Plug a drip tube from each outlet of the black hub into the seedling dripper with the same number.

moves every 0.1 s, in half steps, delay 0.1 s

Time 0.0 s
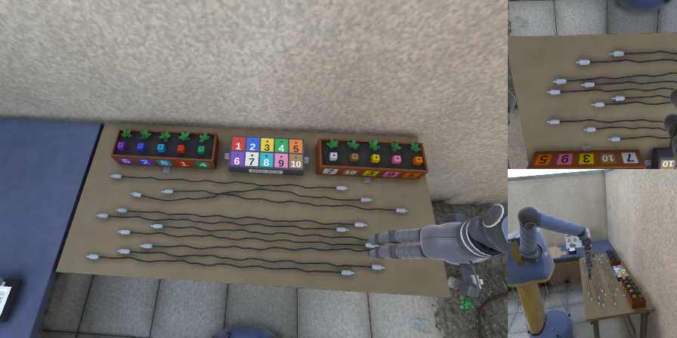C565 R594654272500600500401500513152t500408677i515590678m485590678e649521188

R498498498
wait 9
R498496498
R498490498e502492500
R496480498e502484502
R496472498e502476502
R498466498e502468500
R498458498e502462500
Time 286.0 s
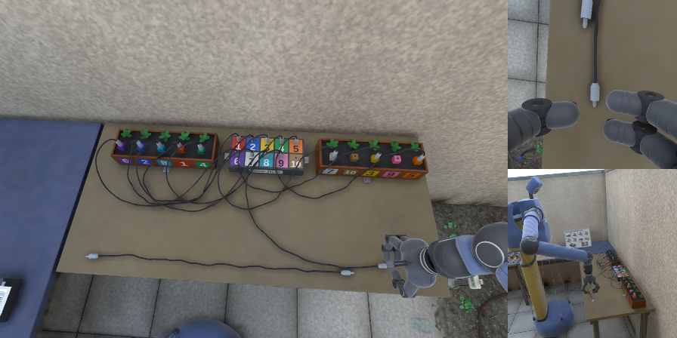C565 R603704271498600502497498600023t500477659i515522660m485522660e632569175

hold
hold
hold
hold
hold
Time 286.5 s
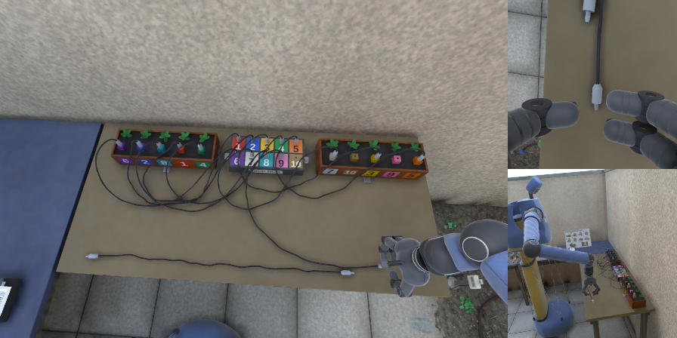C565 R603707271500600500496500600023t500477659i515522660m485522660e631575177

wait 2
R495520502500494500500
R489544505501488502500
R489556505501488502500
R491556504502490499500
R494546501501492497500
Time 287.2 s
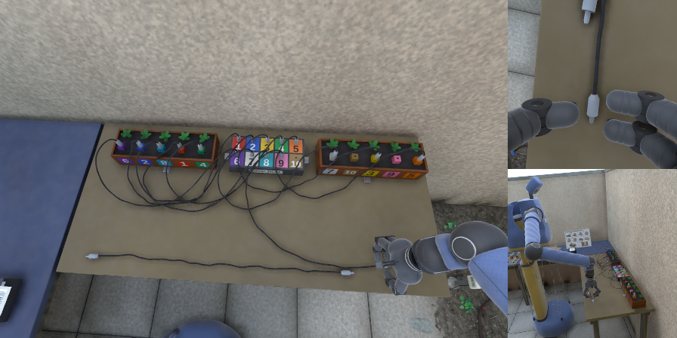C565 R602716272499600500489500599023t500477659i515522660m485522660e629582178

R497532497
R499522498
R497516499
hold
R499500498
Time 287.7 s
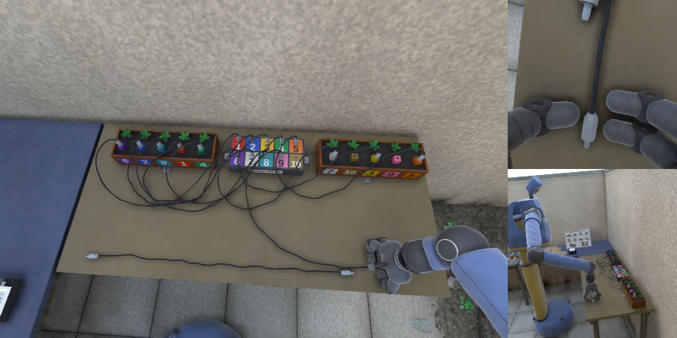C565 R601725272500600500486500599022t500477659i515522660m485522660e627589180

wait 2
Rt500505500i500495500m500495500
hold
Rm500495500
Rt500503500i500496500m500495500
Rt500503500i500496500
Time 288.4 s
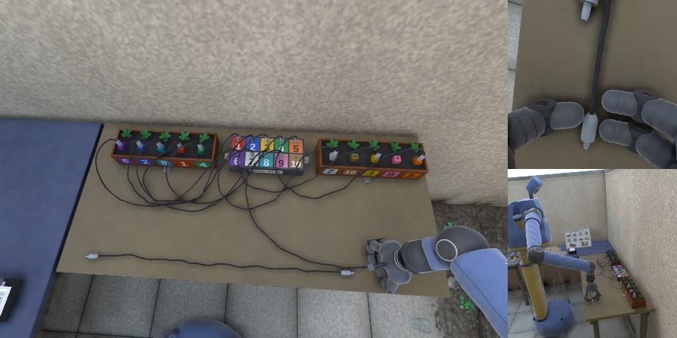C565 R601725272500600500486500599014t500481659i515517660m485517660e627588180

Rt500503500
Rt500501499
Rt500506496i500495498m500494497
Rt500512493i500490495m500489495
Rm500489495
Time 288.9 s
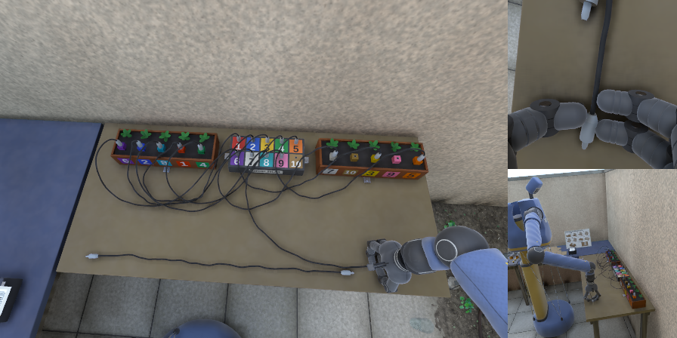C565 R601725273500600500486500599006t500484657i515513659m485514659e627589180

Rt500508497i500495498m500491497
Rt500506497i500497499m500492497
Rt500503499i500500501m500494498
Rt500502499m500495498
Rt500502500m500495499
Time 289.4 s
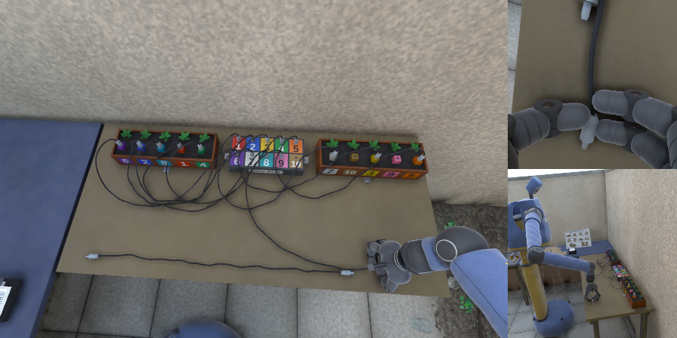C565 R601725272500600501486499599002t500486657i515509659m485513660e627588179

Rt500502500i500500499m500496499
R499494498t500505498i500497499m500493498
R499484498t500510494i500493496m500489495
R497468499t500512493i500491495m500488494
R497454499t500508495i500495497m500490495
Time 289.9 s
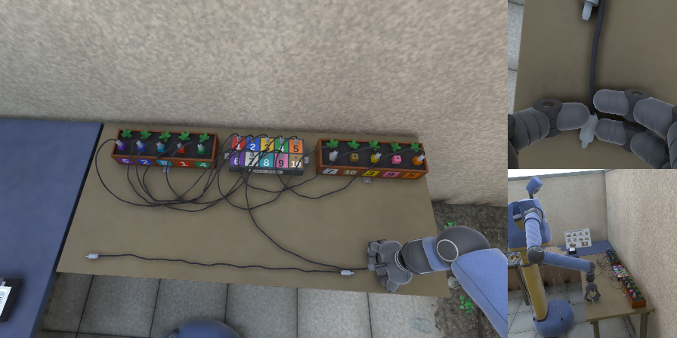C565 R601724272500600500486500599002t500486658i515510659m485513661e627588179

R499438498501502502500t500506497i500498499m500492496
R501416497
R504396498505508502500t500507497i500497499m500491496
R508378499510516502500t500508496i500495498m500490496
R512372503515526504500t500510495i500494497m500489495
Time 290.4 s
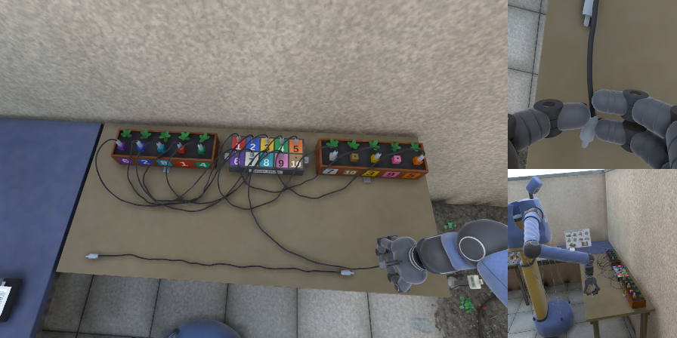C565 R602705272500600503489497599002t500486658i515509659m485513661e631573176

R515374515523534507500t500511494i500493496m500487494
R521390539529542511500t500513492i500492495m500486492
R527416567534548513500t500514491i500491494m500484491
R529446581537550514500m500484492
R525472576537548514500i500492495
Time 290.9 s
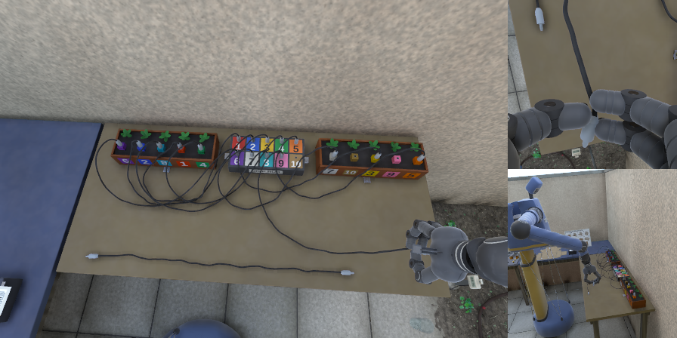C565 R607675281498597525524476594000t500487658i515507658m485513661e635538169

R522486571540544515500
R519492564540540515500
R517494558538538516500
R515498554538536516500
R515500554539532518500
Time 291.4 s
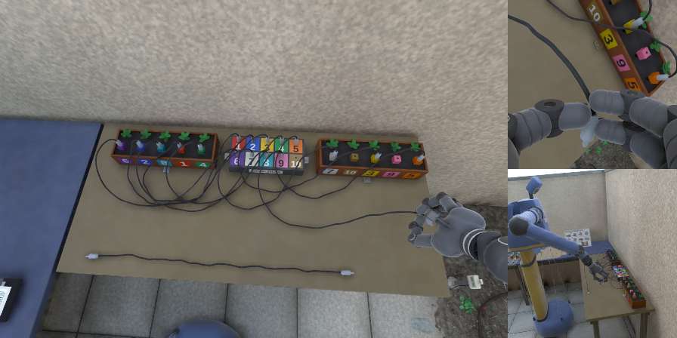C565 R613671301501583555562456565000t500487658i515506658m485513661e635535167

R514500553539530518500
R511502550539526518500
R508502549541524519500
R511502550542522521500
R512504552543520523500
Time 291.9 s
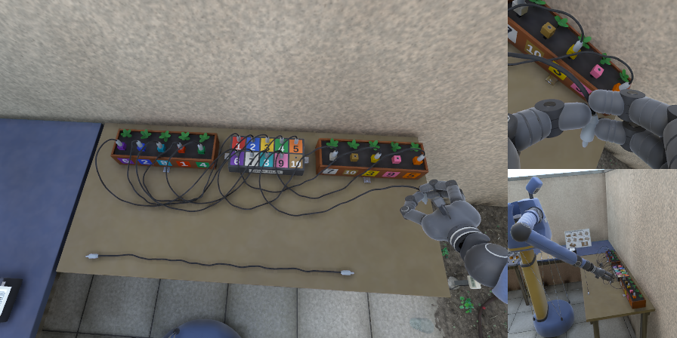C565 R617670317506561579583453530000t500487658i515506658m485513661e635545168

R511506559546518526500
R509508566549514527500
R509510570551510526500e472648525
R508514573549506527500e462654532
R507516576543502523500e453648542
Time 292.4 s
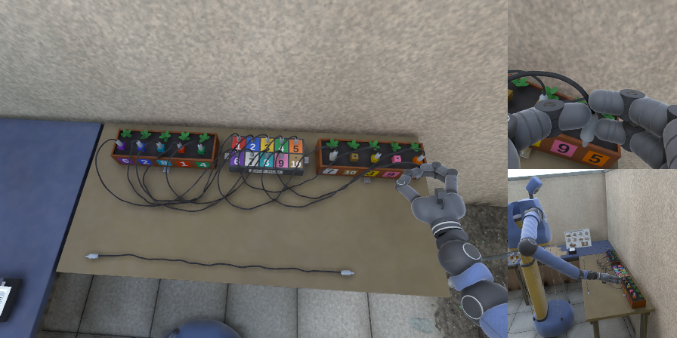C565 R620671335507526596595470502000t500487658i515506658m485513661e631574172

R506528578531500517500e448634551
R504536573519500509500e448614556
R499548548511502504500
R498552525
R497546508
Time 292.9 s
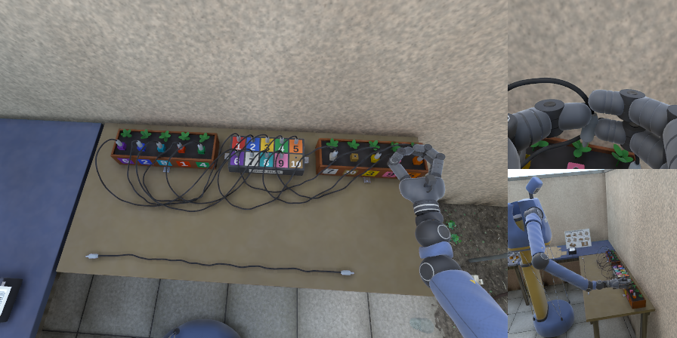C565 R623679354504503600599484496000t500487658i515506658m485513661e620605184

R499532503t500512493i500494497m500486493
Rt500509495i500497498m500489494
R497502499t500507497i500499500m500490496
Ri500498499
Rt500507496
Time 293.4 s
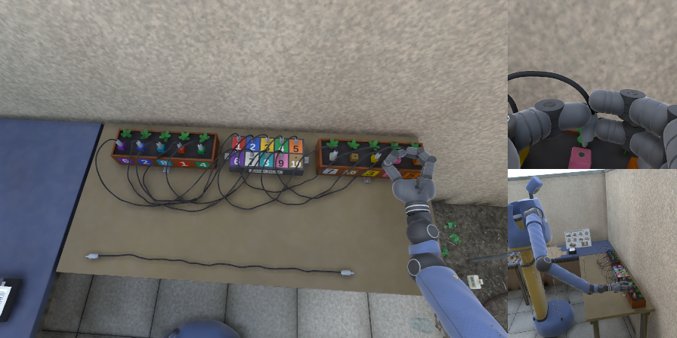C565 R623686356505502600599484495000t500487658i515507659m485513661e615612186

hold
hold
R498496496
hold
hold
R497496497
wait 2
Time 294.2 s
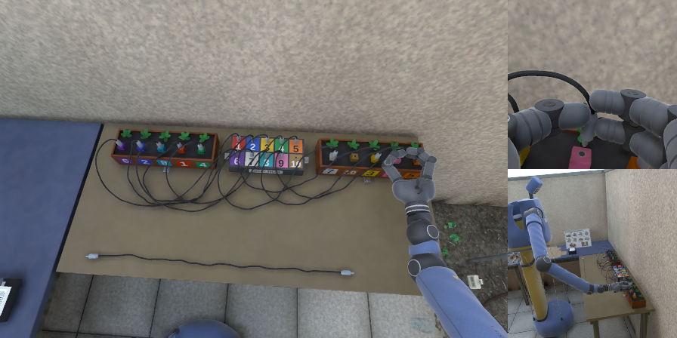C565 R622686355505502600599484495000t500487659i515507659m485513662e615612186

R499504498496500500500
R497512497491500500500
R497512499493500499500
R497508503
R498504505
R497502503
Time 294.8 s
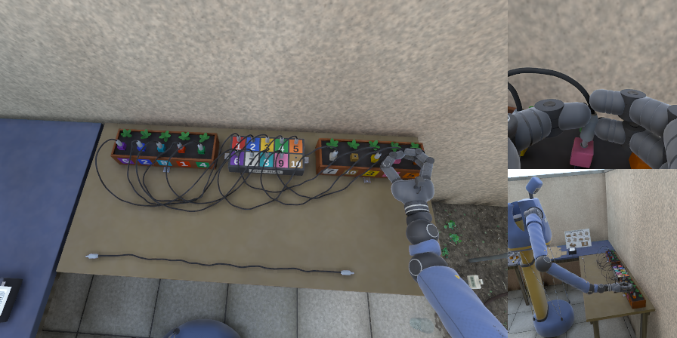C565 R622689356505507600599483496000t500487659i515507659m485513662e616612186

R498502501
R499504498
R498506496
R498508496t500509495i500496498m500489494
Rt500510494i500495497m500487493
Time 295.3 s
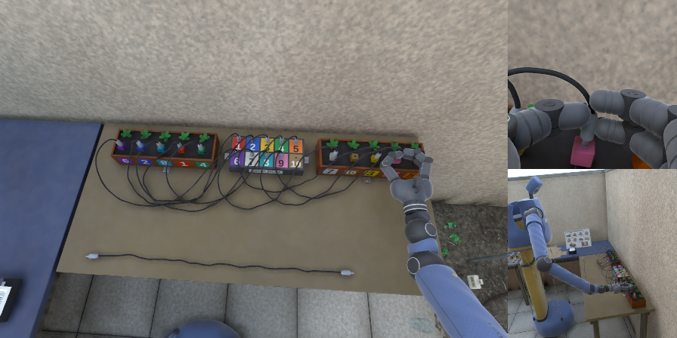C565 R622690356505507600599483496000t500487659i515507659m485513662e615613187

Rt500512493i500494496m500486493
Rt500513492i500493496m500485492
Rt500514491i500492495m500484491
Rt500515491i500491495m500483491
R497512497
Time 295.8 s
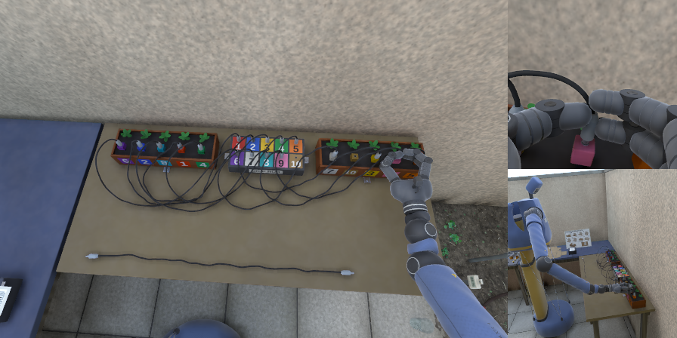C565 R622691357505507600599484496000t500488659i515506659m485513662e614613187

R496520495
R496524495
R496528495e488516512
R496528495e490514511
hold
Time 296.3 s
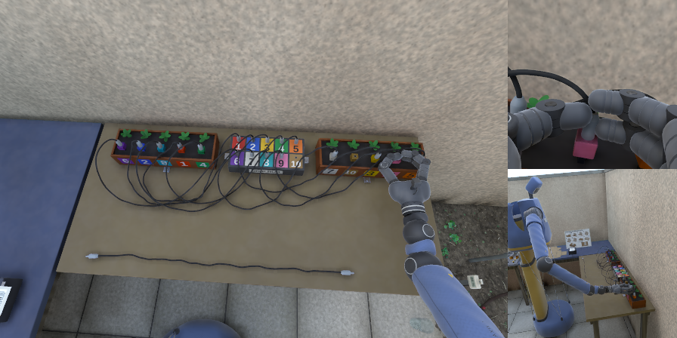C565 R622693356505506600599483496000t500488659i515506659m485513662e613615188

R498520496
hold
Rt500515490
R498516496t500511492i500496496m500487492
R498510496t500500497i500506499m500497496
R498504496t500491501i500514501m500506498
R498502496t500489502i500515502m500508499
